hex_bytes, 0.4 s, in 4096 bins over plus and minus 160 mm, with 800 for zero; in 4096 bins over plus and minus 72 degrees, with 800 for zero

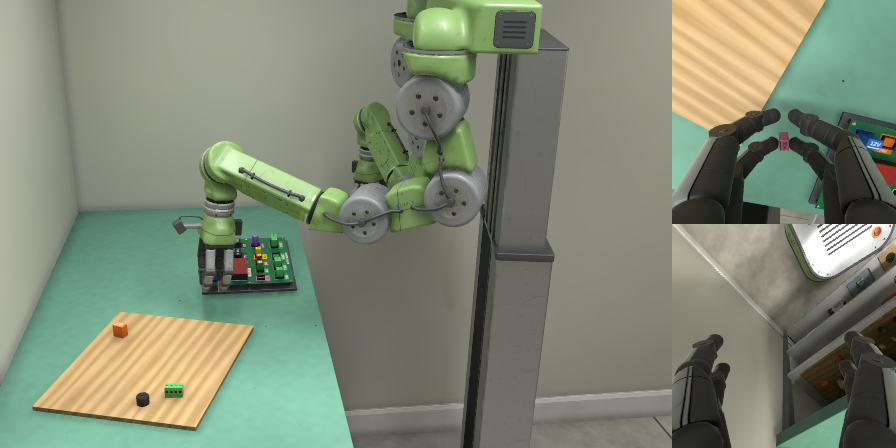R 100 762 2021, 0 100 0, -54 0 -84, 126, tips 18 -74 147, 18 74 147, -18 74 147, -18 -74 147. L -240 723 1501, -11 99 -4, -34 0 94, 7, tips 18 11 146, 18 -12 146, -18 -13 147, -18 13 147. Base. Camera 805, 1 37 93, 100 -2 0

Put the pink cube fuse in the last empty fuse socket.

7FF7FC8028008008000008008008008008008008008008008008008005119D27A98687F83FAEF480080080080080080080080F7F8800800800800800800
